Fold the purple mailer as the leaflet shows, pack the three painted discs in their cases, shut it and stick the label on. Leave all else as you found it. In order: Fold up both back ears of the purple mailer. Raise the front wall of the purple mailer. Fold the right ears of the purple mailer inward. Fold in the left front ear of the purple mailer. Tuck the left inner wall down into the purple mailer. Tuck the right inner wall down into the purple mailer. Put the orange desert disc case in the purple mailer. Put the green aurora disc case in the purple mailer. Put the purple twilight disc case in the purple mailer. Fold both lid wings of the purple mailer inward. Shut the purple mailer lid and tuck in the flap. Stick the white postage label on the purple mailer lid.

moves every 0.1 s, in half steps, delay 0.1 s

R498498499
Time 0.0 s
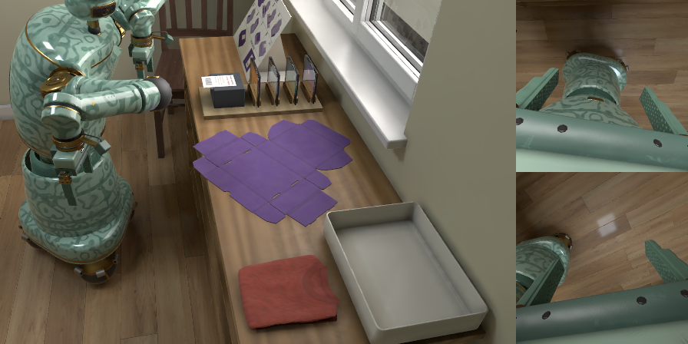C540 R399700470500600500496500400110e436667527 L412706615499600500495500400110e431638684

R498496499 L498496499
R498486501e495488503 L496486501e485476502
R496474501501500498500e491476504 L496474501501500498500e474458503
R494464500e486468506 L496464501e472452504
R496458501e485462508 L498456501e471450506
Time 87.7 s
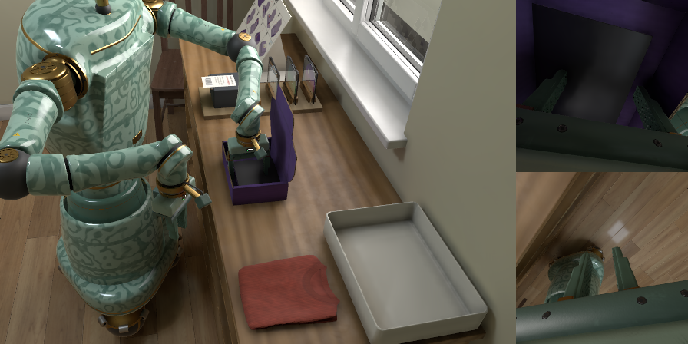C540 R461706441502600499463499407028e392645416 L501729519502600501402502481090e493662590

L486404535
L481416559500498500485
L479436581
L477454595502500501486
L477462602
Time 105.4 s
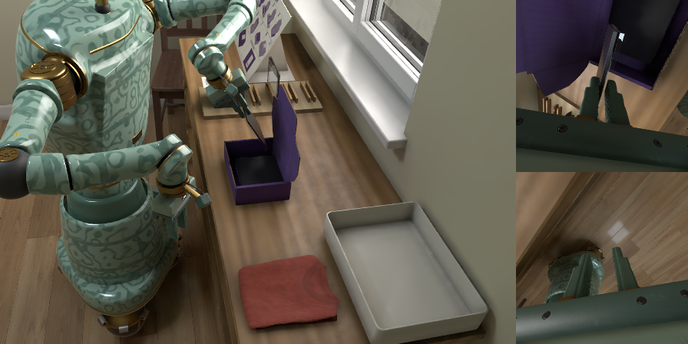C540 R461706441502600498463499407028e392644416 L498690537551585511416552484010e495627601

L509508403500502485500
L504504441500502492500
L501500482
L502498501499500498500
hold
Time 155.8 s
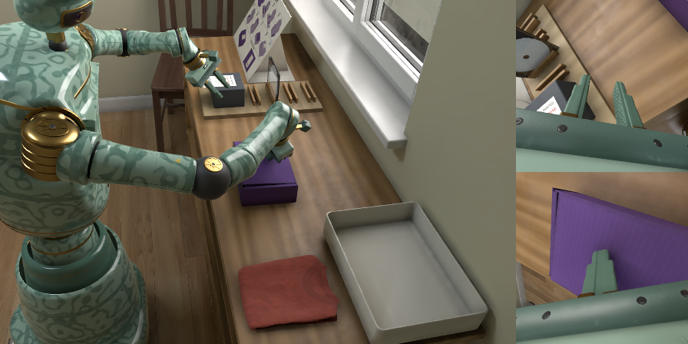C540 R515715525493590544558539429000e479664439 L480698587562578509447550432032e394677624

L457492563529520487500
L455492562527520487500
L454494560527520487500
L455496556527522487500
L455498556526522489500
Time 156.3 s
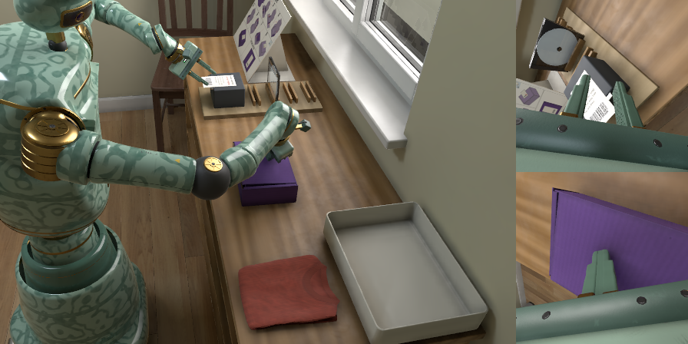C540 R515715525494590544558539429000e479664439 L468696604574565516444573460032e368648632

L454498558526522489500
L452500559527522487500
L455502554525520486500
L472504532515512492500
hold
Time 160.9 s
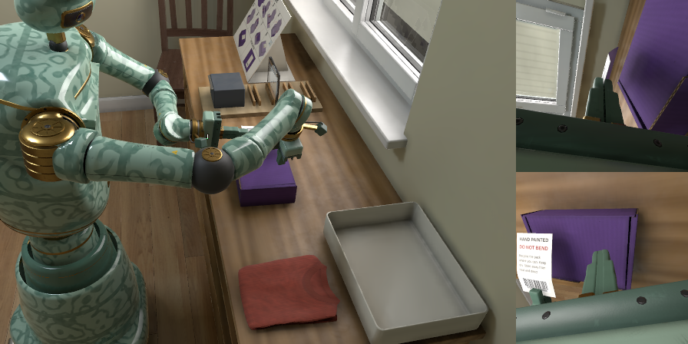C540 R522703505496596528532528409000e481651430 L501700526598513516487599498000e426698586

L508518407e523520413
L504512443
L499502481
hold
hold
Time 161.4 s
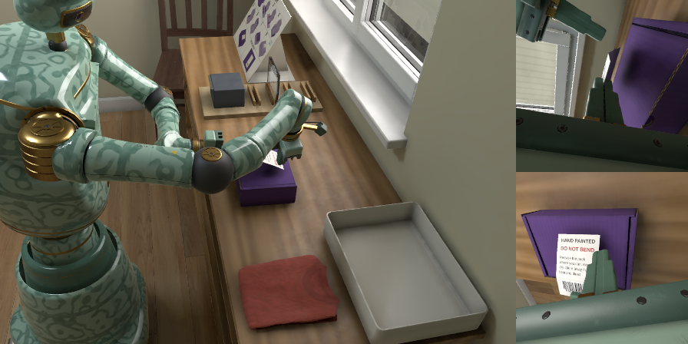C540 R522703505496596528532528409000e481651430 L503703513598514516487599498000e429701574

R496508520 L502524499
R493518540498498499500 L502546499
R491524547 L502548501
R491526545 L500542500
R493532540 L498524499
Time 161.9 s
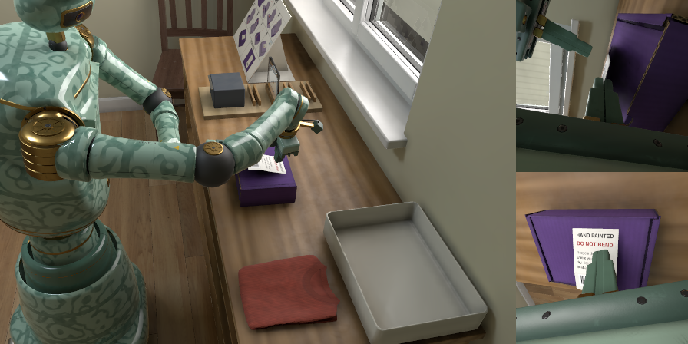C540 R520708513495596527533527409000e481653437 L503712513598514516487599498000e428702573

R493536531
R495538517
R499536504500500500500 L498498499500500500513
R500522500 L496494499
R501508498 L490490497500500500505
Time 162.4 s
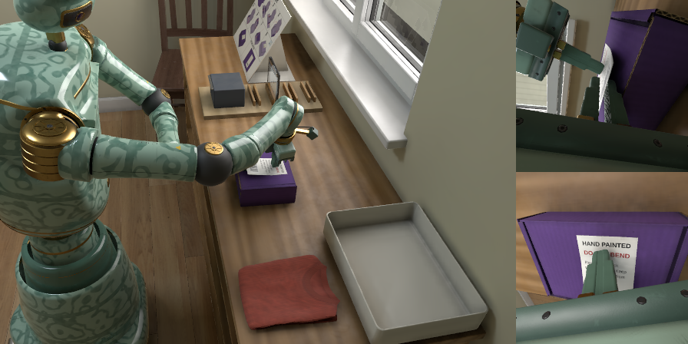C540 R519717518495596527533527410000e480658444 L503713513598513516487599498013e427703573

L460488493e489512501
R501504498 L436484498500500500508e477520508
R501494498 L448480537e471508542
R494482498 L471474581500498500514e472488577
R470484496 L480468598e474474592
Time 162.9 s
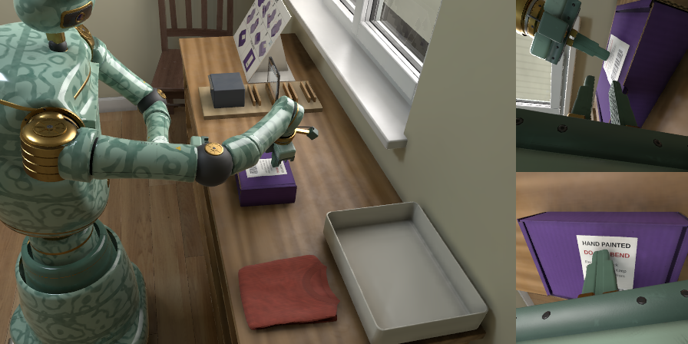C540 R519716518495596527533527409000e480658444 L492709517598514516486599498034e423705577

R446496493 L481462596500500500514e471466594
R459512492 L482460593e468462591
R484520498 L483462587e469460580
R498516501 L491478554e480474546
R500504500 L497492518e492492512
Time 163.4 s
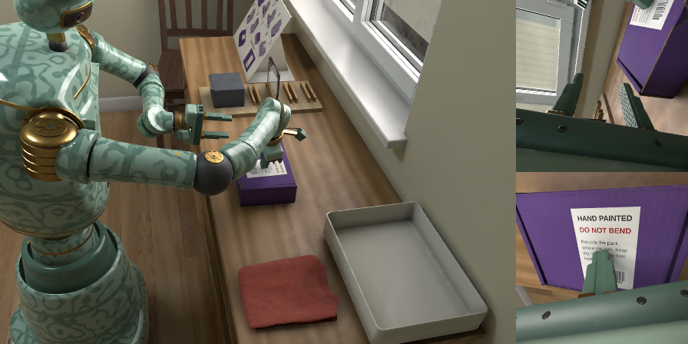C540 R511717517496596527533527409000e480659437 L487700542598514516486599498049e414696602

R496494499
R488482499
R464484496
R444496492
R459512492
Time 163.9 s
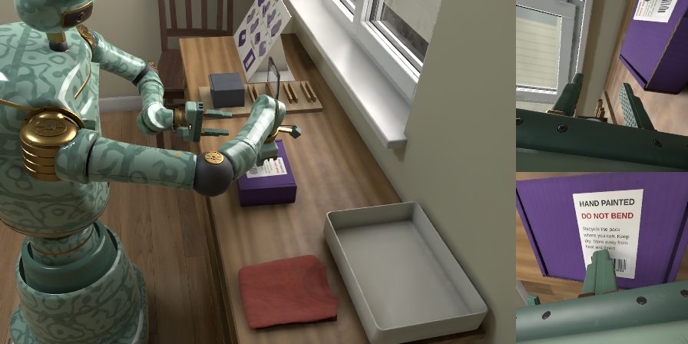C540 R506715516496596527533527410000e480657435 L487700543598514516486599498049e413695603

R487522496
R498516499
hold
hold
R500468494500500500510e504474495
R502432484500500500528
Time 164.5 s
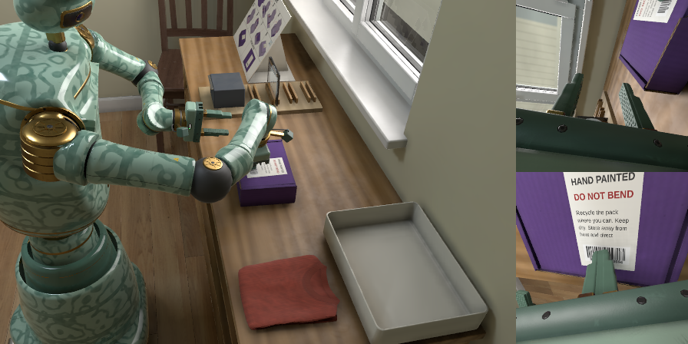C540 R502717515495596527533527410000e480659432 L487700542598514516486599498049e413695603

R505418468
R504426455500500500522
R506434443
R506442441
R504464464
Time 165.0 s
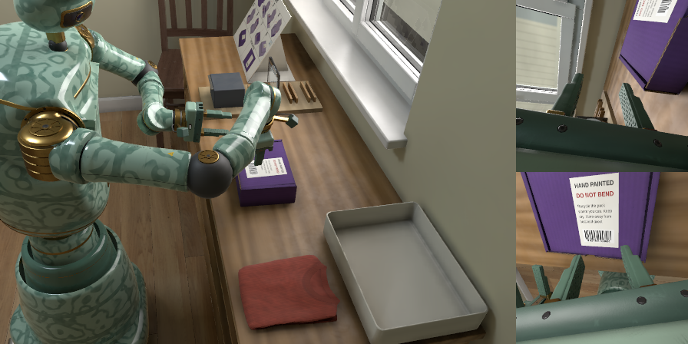C540 R504699506496596527533527409050e480647422 L487700542598514516486599498049e413694603

R501488488
hold
hold
R498498499
hold
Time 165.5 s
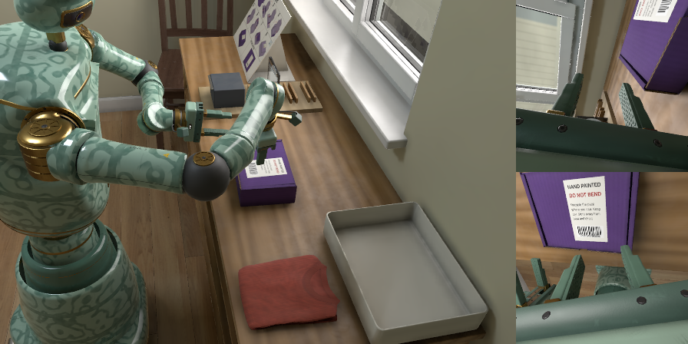C540 R505695501496596527533527409050e479645418 L487700542598514516486599498049e413694603

L492488514
L480470540
L470458560
L467454563e460452559
L476464549e468458545
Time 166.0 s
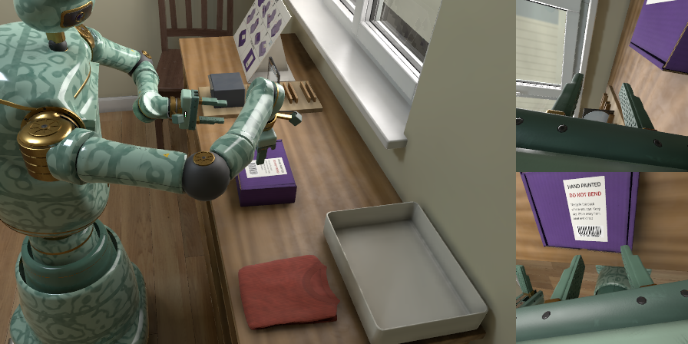C540 R505694501496596527533527409050e479645418 L482693552598514516486599498049e408690611

L488484521e486480519
L497496503
hold
L500498500
hold
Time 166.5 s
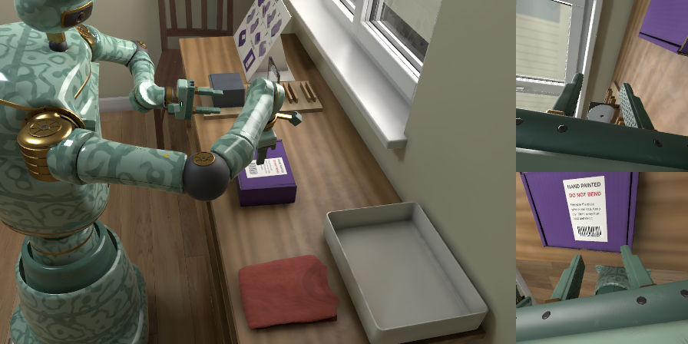C540 R505694501496596527533527409050e479645418 L480690556598514516486599498049e404684617

hold
hold
hold
hold
hold
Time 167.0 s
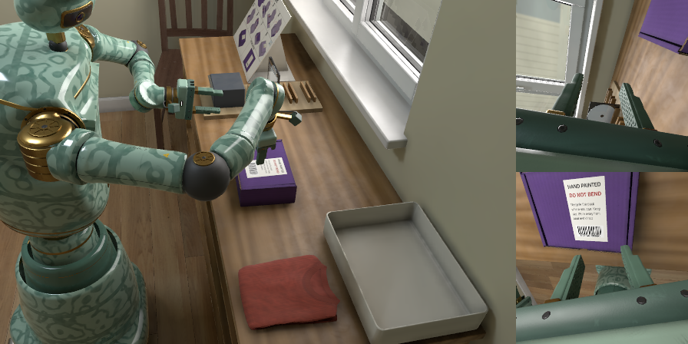C540 R505694501496596527533527409050e479645418 L480690556598514516486599498049e404684617

done
